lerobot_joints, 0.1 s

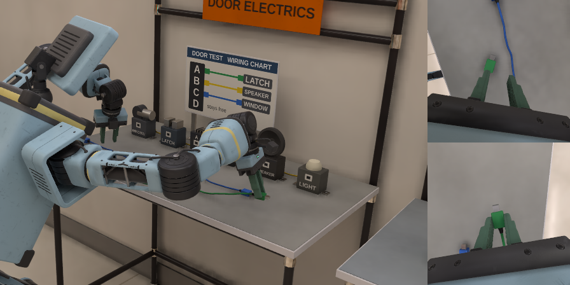R joints 143 76 -99 93 -105 99 -97, 504 -573 73, 12 -32 -94, -94 -35 0, 21. L joints 152 17 -107 108 -74 93 -28, 455 94 70, 13 32 -94, 93 -38 0, 33. Torso joints 324. Base. Camera -670 -1451 722, 70 64 -33, 68 -73 5
{"right_j1.pos": 142.9, "right_j2.pos": 75.9, "right_j3.pos": -98.9, "right_j4.pos": 93.1, "right_j5.pos": -104.7, "right_j6.pos": 98.8, "right_j7.pos": -96.9, "right_grip.pos": 19, "left_j1.pos": 152.2, "left_j2.pos": 17.3, "left_j3.pos": -106.7, "left_j4.pos": 108.0, "left_j5.pos": -74.3, "left_j6.pos": 93.2, "left_j7.pos": -27.9, "left_grip.pos": 30, "t1.pos": 323.7, "forward.pos": 0.0, "left.pos": 0.0, "turn_left.pos": 0.0}

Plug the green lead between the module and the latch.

{"right_j1.pos": 142.9, "right_j2.pos": 75.9, "right_j3.pos": -98.9, "right_j4.pos": 93.0, "right_j5.pos": -104.7, "right_j6.pos": 98.8, "right_j7.pos": -97.0, "right_grip.pos": 0, "left_j1.pos": 152.5, "left_j2.pos": 21.5, "left_j3.pos": -106.6, "left_j4.pos": 114.0, "left_j5.pos": -76.3, "left_j6.pos": 92.4, "left_j7.pos": -30.2, "left_grip.pos": 38, "t1.pos": 323.7, "forward.pos": 0.0, "left.pos": 0.0, "turn_left.pos": 0.0}
